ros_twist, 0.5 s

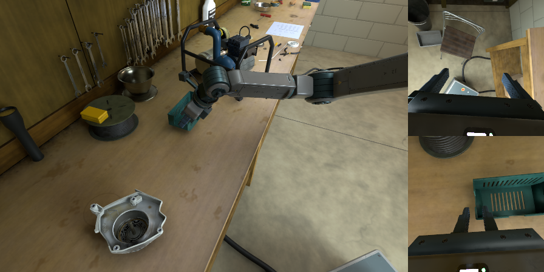R 592 -677 56, 37 -37 -85, -71 -71 0, 26. L 439 380 325, 42 -9 -90, 46 -83 30, 110. Camera 749 -59 574, -25 -69 -68, -94 34 1

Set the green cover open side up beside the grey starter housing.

right_twist: {linear: {x: 0.003, y: -0.001, z: -0.005}, angular: {x: -0.02, y: 0.00, z: 0.00}}
right_gripper: {position: 0.000}
left_twist: {linear: {x: -0.001, y: 0.000, z: 0.000}, angular: {x: 0.00, y: 0.00, z: 0.00}}
left_gripper: {position: 0.110}
